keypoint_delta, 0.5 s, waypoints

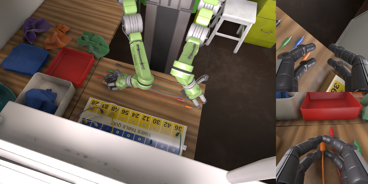R -157 906 563, -83 48 27, 31 1 95, 0, tips 18 -5 147, 18 7 147, -18 11 147, -18 -7 147. L 318 824 404, 51 85 -14, 30 -32 -90, 26, tips 18 21 147, 18 -21 146, -18 -21 147, -18 21 147. Base. Camera 942, 2 88 48, 100 -2 0

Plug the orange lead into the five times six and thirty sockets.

R494449498530542504539550499t500505498i500493497m500492497r500506497 L490509507505497503511493497i500500500m500500500r500500499 B500500500
